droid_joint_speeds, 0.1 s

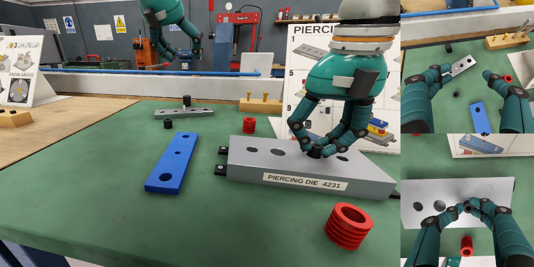R joints 91 13 -64 70 -109 89 -53, 494 109 906, 11 7 -99, 58 -81 1, 9, tips 0 -14 146, 12 12 147, -12 14 147. L joints 19 90 4 128 -124 79 -24, 470 436 1050, 66 25 -71, 35 -94 -1, 57, tips 0 37 145, 12 -36 146, -12 -36 146. Torso joints 470. Base. Head 46 26. Camera 172 66 1051, 63 65 -44, 72 -70 0

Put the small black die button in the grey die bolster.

[-0.01, 0.01, 0.00, -0.01, 0.00, -0.01, -0.02, 1.00, 0.000, -0.058, 0.021, 0.000, 0.029, 0.019, 0.000, 0.060, 0.030, -0.01, 0.00, -0.08, -0.15, 0.32, 0.03, -0.17, 0.61, 0.000, -0.042, 0.000, 0.000, 0.054, 0.000, 0.000, 0.054, 0.000, 0.000, 0.000, 0.000, 0.00, 0.00, 0.00]
